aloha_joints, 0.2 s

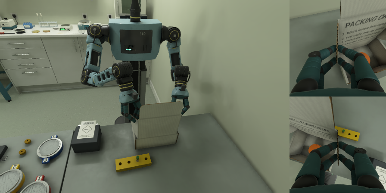R joints 42 12 -37 98 26 -96 111, 571 -57 986, 46 17 -87, 36 -93 1, 0, tips 18 -6 130, 19 6 131, -19 7 131, -19 -5 130. L joints 8 14 -12 122 14 -77 95, 546 168 967, 73 -19 -66, -27 -96 -1, 0, tips 18 5 130, 19 -7 130, -19 -7 131, -19 5 130. Torso joints 730. Base. Camera 1041 -94 1469, -78 14 -60, 15 99 4
[0.141, 0.251, -0.206, 2.128, 0.247, -1.341, 1.654, 0.00, 0.018, 0.005, 0.130, 0.019, -0.007, 0.130, -0.019, -0.007, 0.131, -0.019, 0.005, 0.130, 0.734, 0.210, -0.640, 1.712, 0.453, -1.667, 1.932, 0.00, 0.018, -0.006, 0.130, 0.019, 0.006, 0.131, -0.019, 0.007, 0.131, -0.019, -0.005, 0.130, 0.730, 0.000, 0.000, 0.000]

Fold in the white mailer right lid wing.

[0.146, 0.085, -0.349, 2.113, -0.193, -1.415, 1.942, 0.00, 0.018, -0.023, 0.111, 0.019, 0.031, 0.097, -0.019, 0.033, 0.096, -0.019, -0.032, 0.098, 0.738, 0.104, -0.694, 1.684, 0.241, -1.754, 2.232, 0.00, 0.019, 0.021, 0.112, 0.019, -0.033, 0.096, -0.019, -0.033, 0.096, -0.019, 0.033, 0.097, 0.730, 0.000, 0.000, 0.000]
